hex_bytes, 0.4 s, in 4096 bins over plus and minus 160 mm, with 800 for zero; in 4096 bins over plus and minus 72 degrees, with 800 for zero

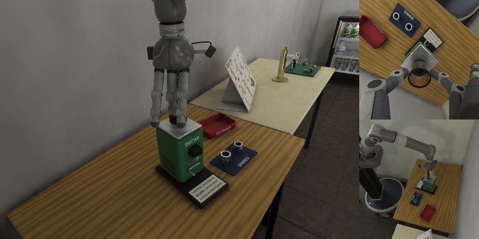R -24 287 573, 0 100 0, -16 0 -99, 51, tips 0 -38 175, 30 122 159, 0 36 178, -30 122 159. Camera 544, -3 51 86, 100 6 0

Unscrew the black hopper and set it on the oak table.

7F98028038007FFCFFA7480080080080081A7EB8008008008008177EC
